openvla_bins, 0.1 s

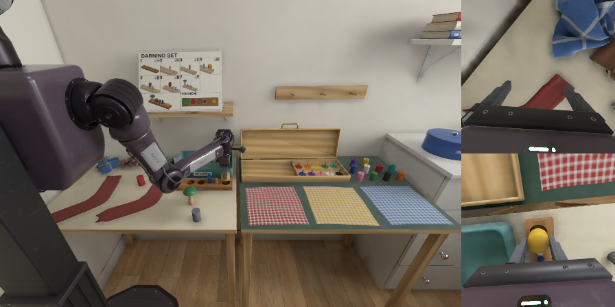R -26 104 1076, 2 88 47, -3 47 -88, 42. L -734 84 1126, 2 88 48, 75 -33 57, 110. Base. Camera 1482, -2 -88 -48

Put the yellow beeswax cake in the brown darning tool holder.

128 131 130 128 128 128 87 128 128 128 128 128 128 255 128 128 128
